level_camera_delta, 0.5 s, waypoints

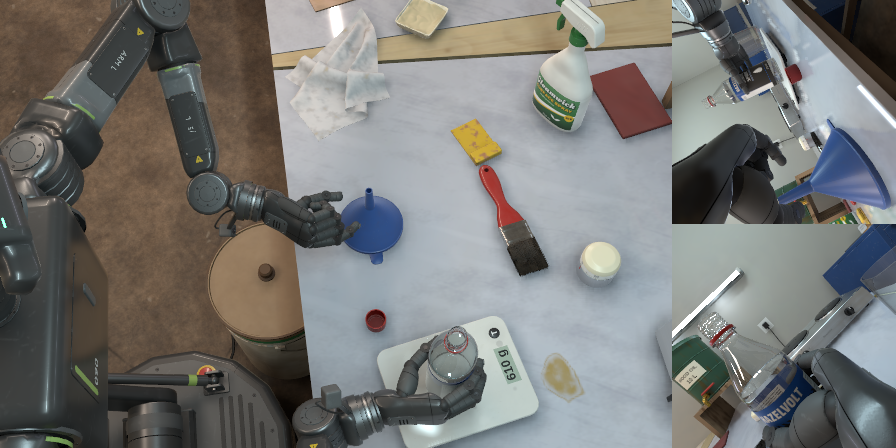R 98 1099 349, 58 5 82, 81 -13 -57, 52, tips 16 16 124, 21 85 125, 3 83 125, -13 82 121, -27 83 109. L -64 1135 611, 86 25 44, -45 0 89, 30, tips 15 -16 124, 15 -78 125, 6 -43 74, -10 -40 66, -21 -39 60. Camera 1231, -6 89 46, 100 7 0

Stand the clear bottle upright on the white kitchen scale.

R501499499501500500499t500499500i500501501m500501500r500500500l500501500 L518505509499500500491t500494500i500505500m500500500r500500500l500500500
